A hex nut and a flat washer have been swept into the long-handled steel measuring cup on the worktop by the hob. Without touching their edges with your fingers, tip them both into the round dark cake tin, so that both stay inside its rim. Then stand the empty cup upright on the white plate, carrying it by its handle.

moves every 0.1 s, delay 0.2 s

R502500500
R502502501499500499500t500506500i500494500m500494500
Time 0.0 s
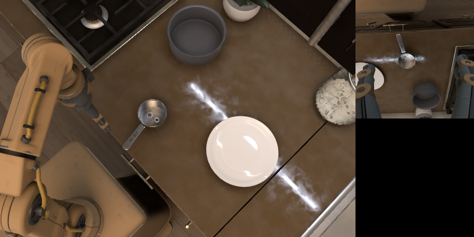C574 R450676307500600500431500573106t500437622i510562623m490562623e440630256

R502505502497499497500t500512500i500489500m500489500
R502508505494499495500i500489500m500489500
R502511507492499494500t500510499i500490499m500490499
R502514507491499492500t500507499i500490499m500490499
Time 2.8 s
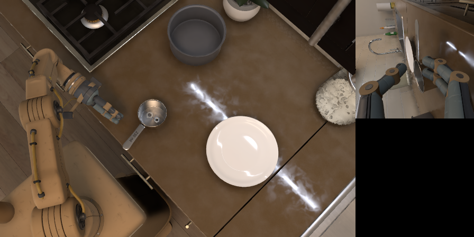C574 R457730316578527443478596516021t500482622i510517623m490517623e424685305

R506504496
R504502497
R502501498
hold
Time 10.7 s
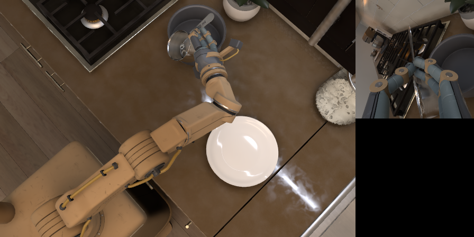C574 R512697364484524596568573493000t500494621i510505623m490506623e482665279

R522498525504525495500
R515500519502520493500
R505503511500512491500
R496504504499504491500
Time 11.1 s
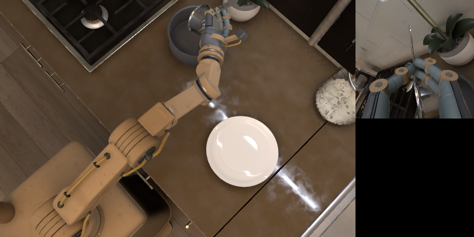C574 R524696376523516596566570473000t500494621i510505623m490506623e477666286

R495502501499501494500
hold
hold
hold
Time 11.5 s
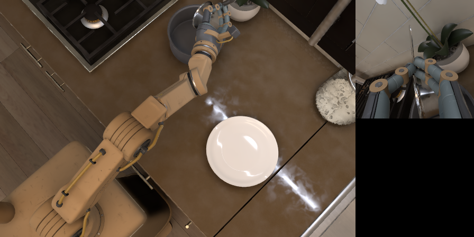C574 R524697378531514594570563467000t500494621i510505623m490506623e474666288

hold
hold
R500500499
R499500499
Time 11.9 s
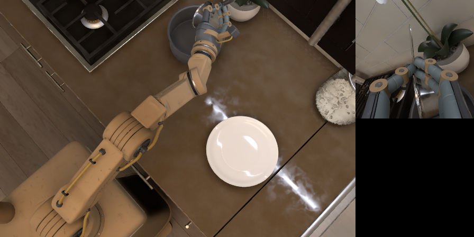C574 R524697378531514594570563467000t500494621i510505623m490506623e474666288

hold
hold
hold
R498501500500499495500
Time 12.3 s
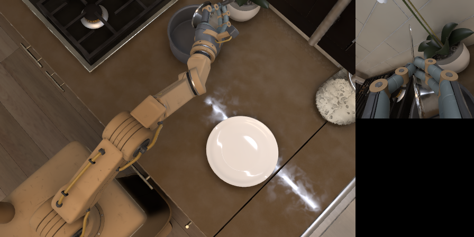C574 R523697378531514594570563467000t500494621i510505623m490506623e474665288

R495503501499499490500
R492505501498499486500
R490507501497500484500
R490508501497500483500
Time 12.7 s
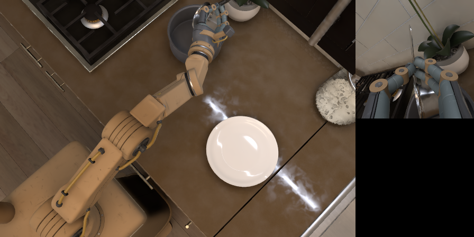C574 R521698378532511594579552467000t500494621i510505623m490505623e473666289

R490508500497500483500
R490508500497500483500
R489508501498500482500
R489508501498500482500
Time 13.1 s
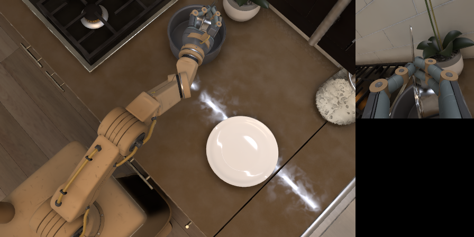C574 R517701379534507594588532465000t500494621i510505623m490505623e471666291

R488509501497499483500
R487508502497499483500
R487507502497500483500
R486507501497500483500
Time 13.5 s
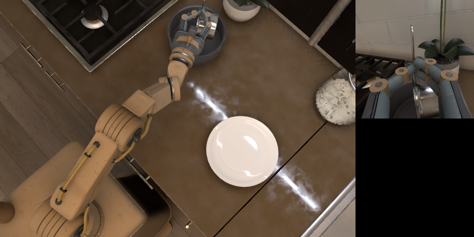C574 R511705380535502594593506465000t500494621i510505623m490505623e469668293

R486506501498500483500
R485506502498500482500
R486506502497500482500
R486506502497499483500
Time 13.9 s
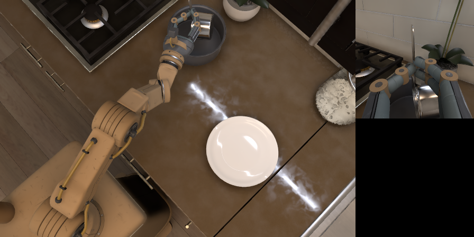C574 R505708381535496594591480465000t500494621i510505623m490505623e467671296

R486506501497499483500
R486506501498500483500
R487508501498500483500
R490508501498500485500
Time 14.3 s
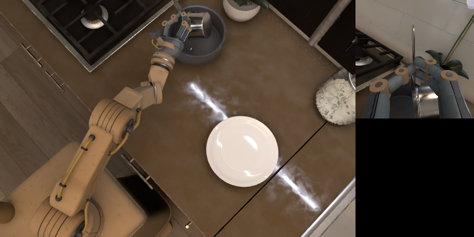C574 R497711382533490594581452467000t500494621i510505623m490505622e464675299

R492506501498500488500
R496503500499500493500
hold
hold
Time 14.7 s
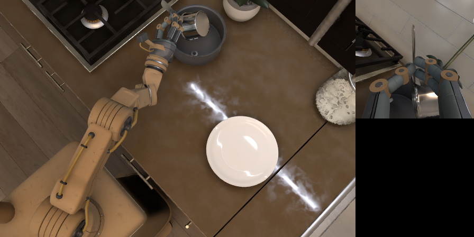C574 R494714383531487594571437468000t500494621i510505623m490505622e463679300

hold
hold
R505494495501500504500
R510487490503500510500
R516480484506500515500
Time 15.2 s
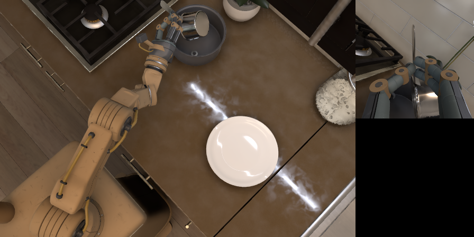C574 R494714382531487594571438468000t500494621i510505623m490505622e463677300

R520475479508501519500
R524473474509501523500
R527473470510501526500i500483491m500484492
R529478466510502527500
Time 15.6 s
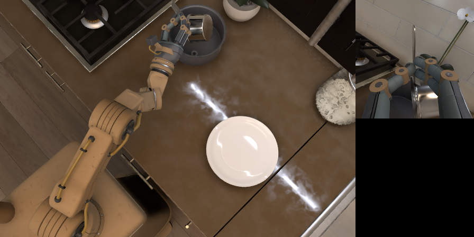C574 R500706376534487593582457464000t500494621i510505623m490505622e466670296

R530485463510502527500
R530492461509502527500
R530497459509502527500
R530503458509503527500
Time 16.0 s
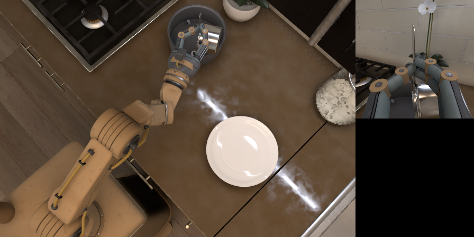C574 R512697362541489591591498459000t500494621i510505623m490505623e470659287

R529507457508503527500
R529509456508503527500
R528511456508504526500
R527514456507504526500
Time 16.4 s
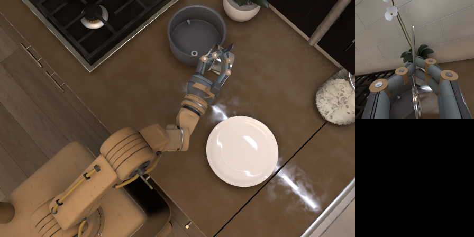C574 R525698343547496588582539458000t500494621i510505623m490505623e476654277

R526515456507504526500
R525517456507504526500
R524518457507504526500
R522520457507505526500
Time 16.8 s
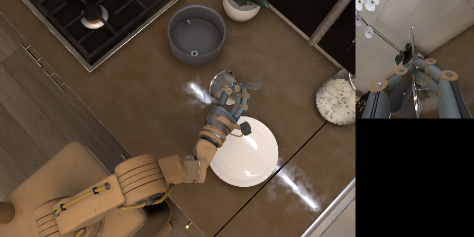C574 R536703324551505586557572461000t500494621i510505623m490505623e482654266

R521522458507505526500
R520525459507505525500
R518527461506505523500
R514527467505505520500
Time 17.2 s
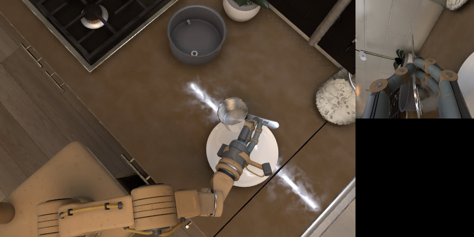C574 R546713305552516584522592468000t500494621i510505623m490505623e488659254

R510526474504504516500
R506523484502503511500
R504519492501502506500
R502515497
